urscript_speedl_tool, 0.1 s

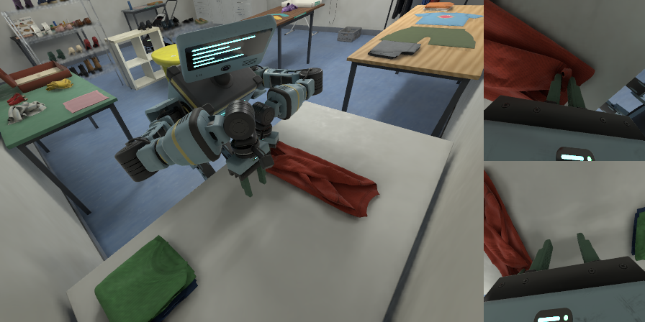R -17 473 408, 9 99 -9, -70 0 -72, 49. L 25 634 707, 0 100 -1, -91 1 41, 14. Base. Camera 669, -8 67 73, 99 12 0

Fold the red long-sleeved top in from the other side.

speedl(in_tool([0.000, -0.050, 0.005, -0.03, 0.00, 0.23]), a=5) # right
rq_move(142) # right
speedl(in_tool([-0.003, 0.029, 0.001, 0.00, 0.00, 0.00]), a=5) # left
rq_move(205) # left
set_base([0.000, 0.000, 0.00])
